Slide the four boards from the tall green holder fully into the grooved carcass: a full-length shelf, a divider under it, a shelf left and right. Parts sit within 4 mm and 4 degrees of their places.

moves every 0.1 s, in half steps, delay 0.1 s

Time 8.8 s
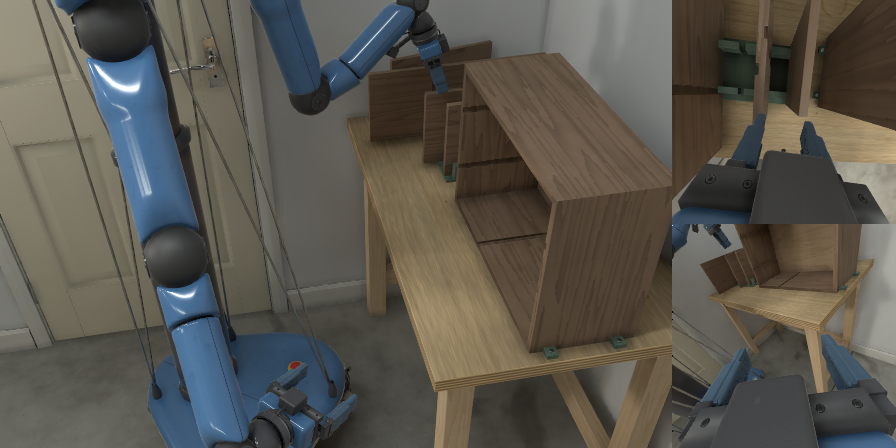C539 R485743442556526578580509440094e429680455 L556714649531595499507496400048e475696612

L536492597500494502500
L538494597502494502500
L540496596504496501500
L542498594504496501500
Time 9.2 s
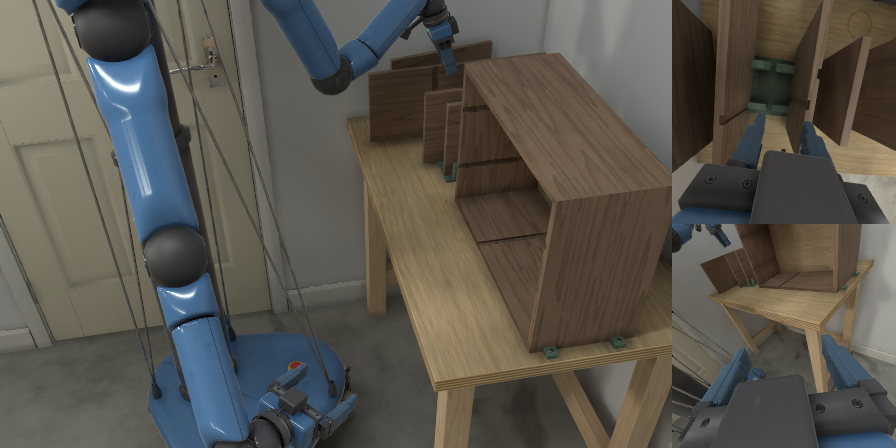C539 R485743442556526578580509440094e429680456 L564712670530595500511497401048e488691624

L539500590504496501500
L536502583504496501500
L529502570504496499500
L522500555504496499500
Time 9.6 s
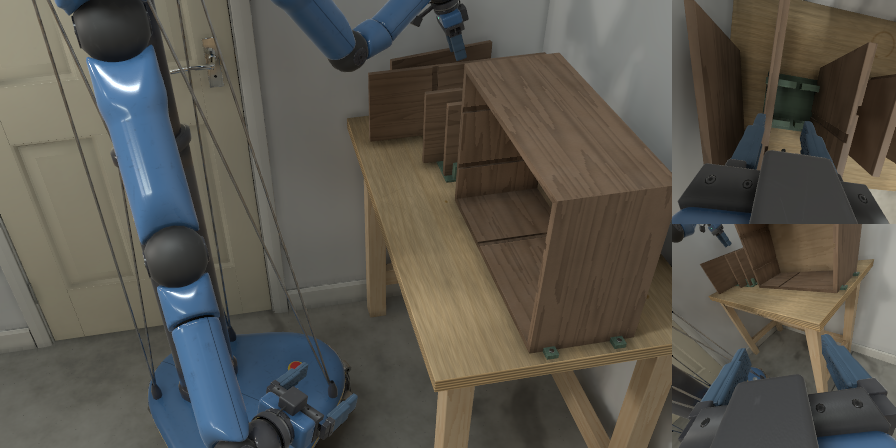C539 R485743442556526578580509440094e429680456 L572713690529596503514499401048e497682636

L512498530
L504498509
hold
hold
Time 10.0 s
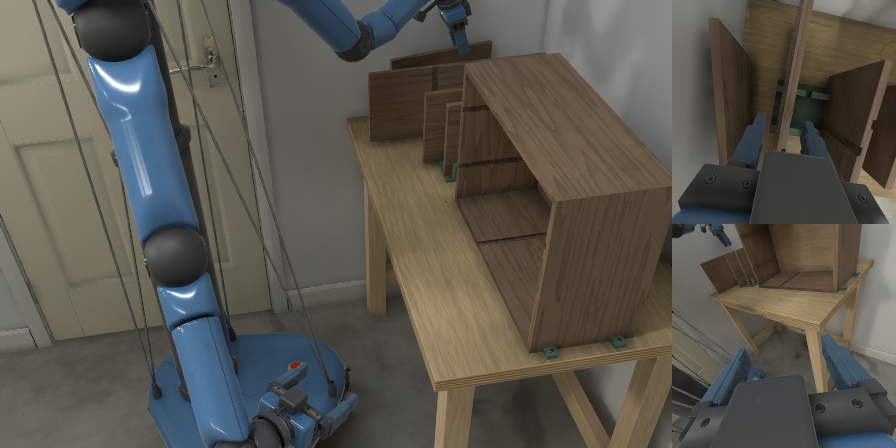C539 R485743442556526578580509440094e429680456 L574713695529596505515500401048e501678641

hold
L499522496498500511500
L497542492496500523500
L495554493495500529500
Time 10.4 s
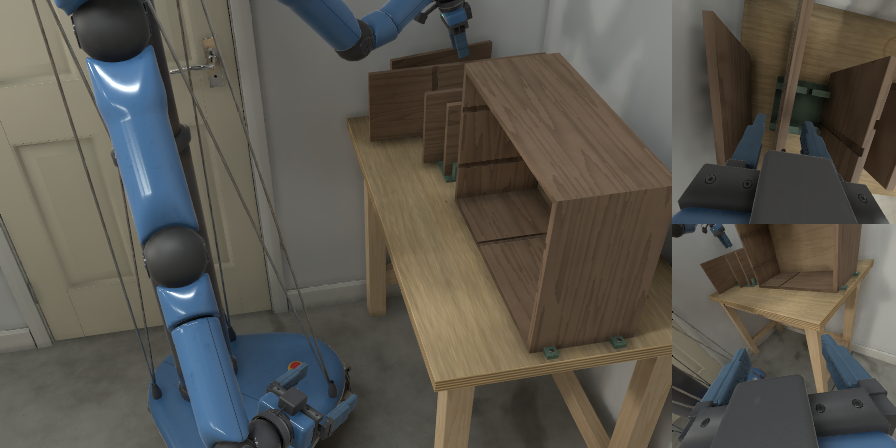C539 R485743442556526578580509440094e429680456 L574716695524597504515500401048e501678641

L495560495496500531483
L495566497497500527500
L496566499497500519500
L496564499500500510500
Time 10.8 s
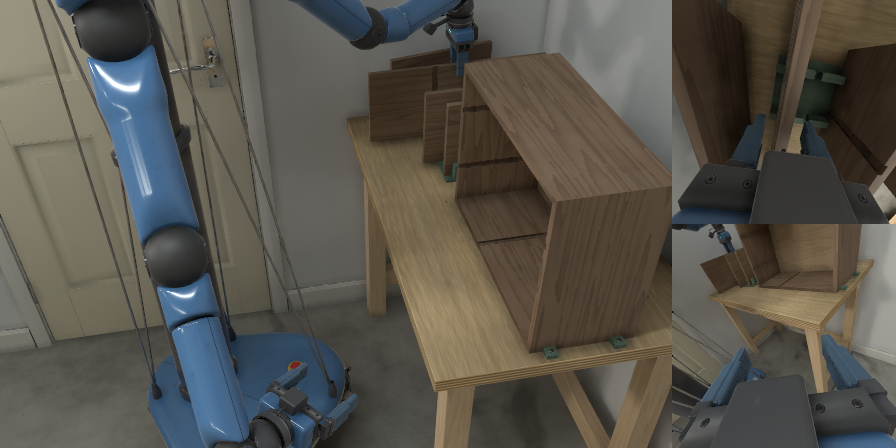C539 R485743442556526578580509440094e429680456 L573730694503600500515500401048e508672643

L496558501
L498544500500500500500
L500530500
L500516500
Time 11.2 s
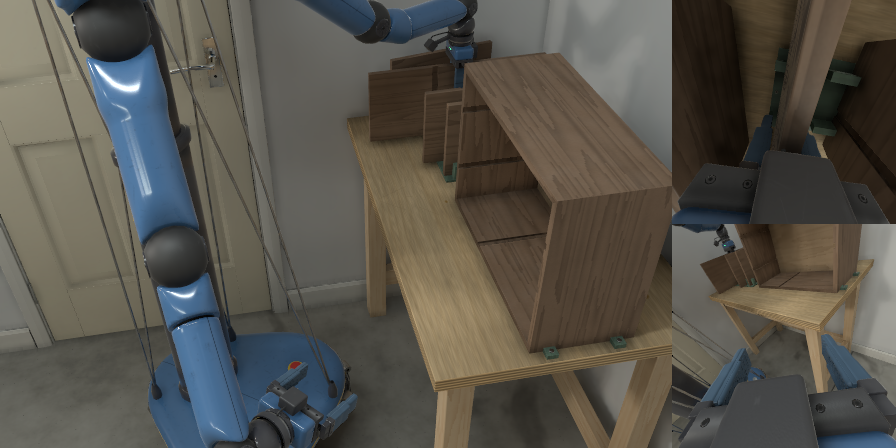C539 R485743442556526578580509440094e429680456 L572741694499600500515500401031e511669644

L500506500
hold
L500498500500500500469
hold
hold
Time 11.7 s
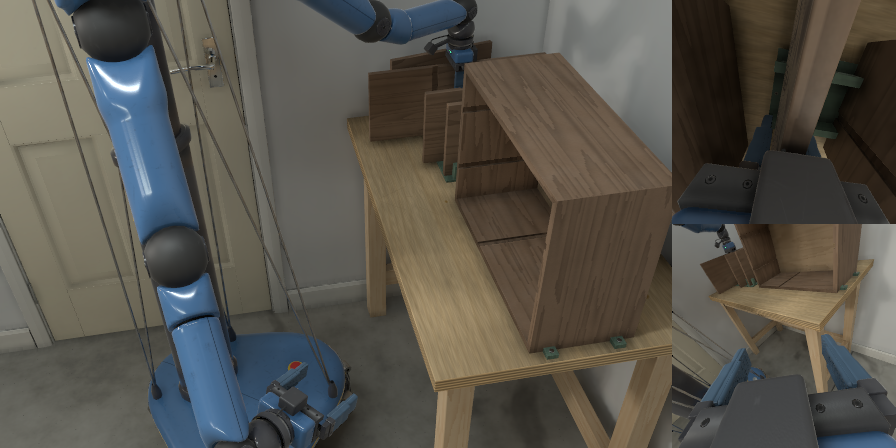C539 R485743442556526578580509440094e429680456 L572743694500600500515500401031e511668644

hold
hold
hold
L500498500
L500486500
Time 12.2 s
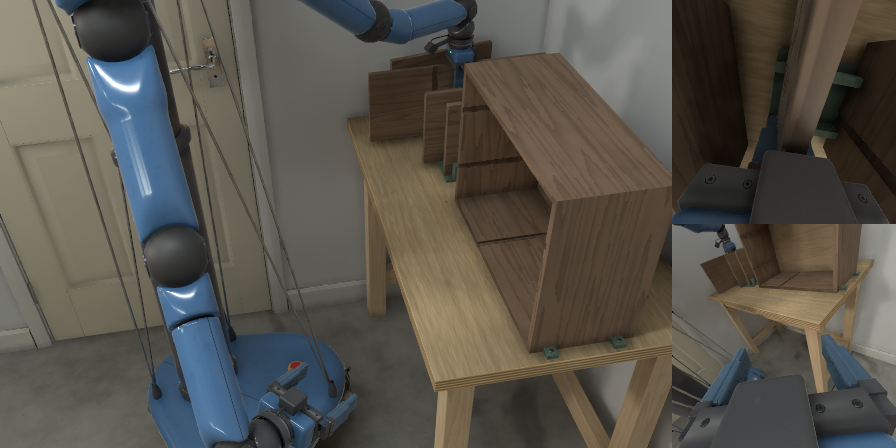C539 R485743442556526578580509440094e429680456 L572743694500600500515500401019e511668644

L500468500
L500448502
L500436500
L498430498
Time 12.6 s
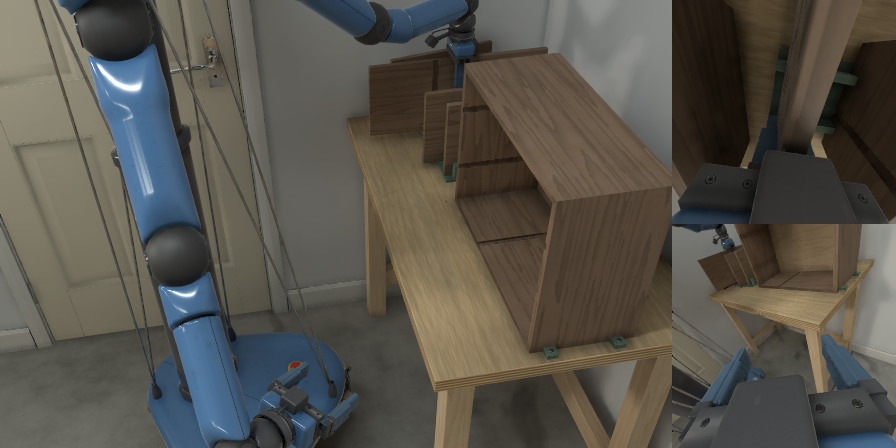C539 R486743442556526578580509440094e429680456 L573737694499600500515500401019e511669644

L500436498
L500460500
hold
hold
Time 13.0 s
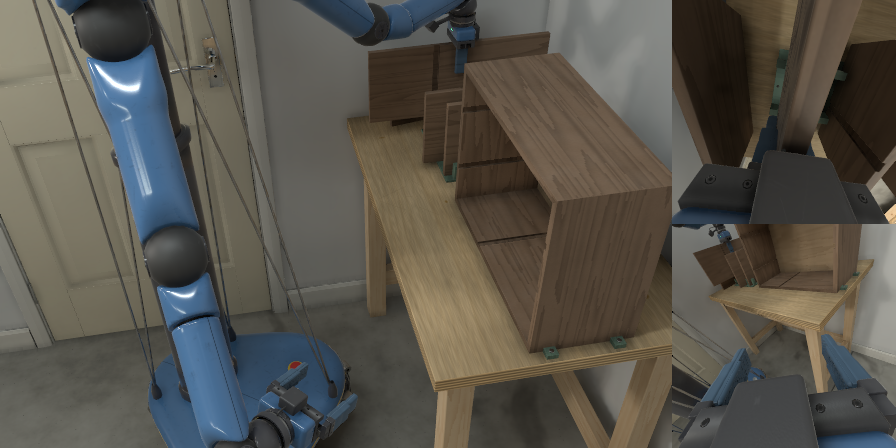C539 R485743442556526578580509440094e429680456 L572727694499600500515500401019e510670643

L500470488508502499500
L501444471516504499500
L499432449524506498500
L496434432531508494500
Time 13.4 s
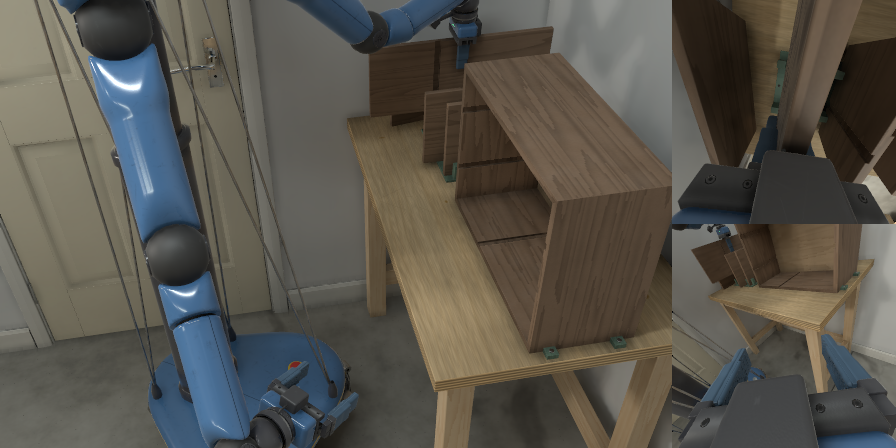C539 R486743442556526578580509440094e429680456 L573720690500600508513508401019e509673640

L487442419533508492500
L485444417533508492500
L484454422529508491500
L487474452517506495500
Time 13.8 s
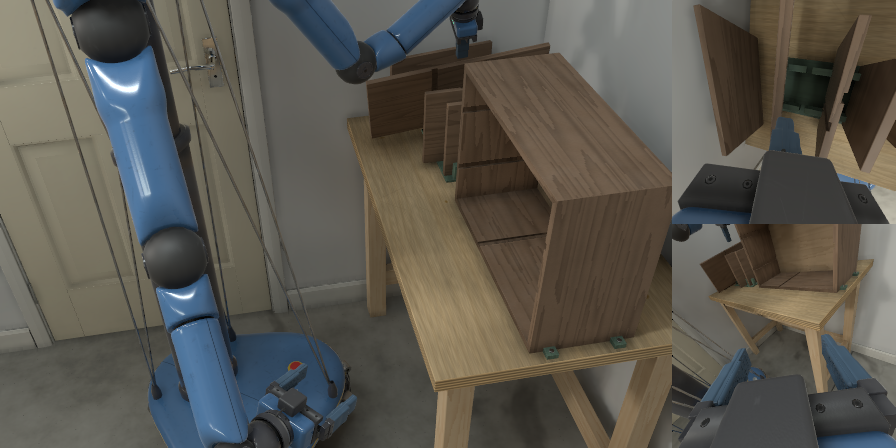C539 R485743442556526578580509440094e429680455 L571706673508594533510532406000e502684624

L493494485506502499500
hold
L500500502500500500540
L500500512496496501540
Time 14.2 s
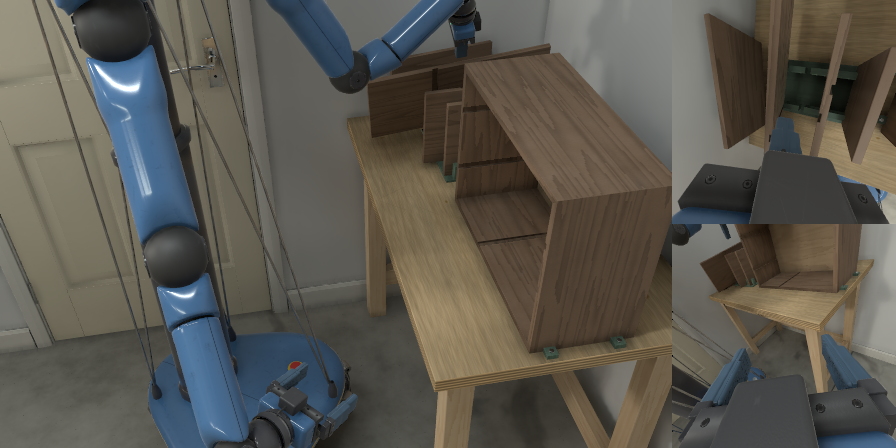C539 R485743442556526578580509440094e429680456 L570704669511592538509537407000e498687619

L501504526488490502540
L501506536485488505540
L499506539485488505540
L499504529488490502538
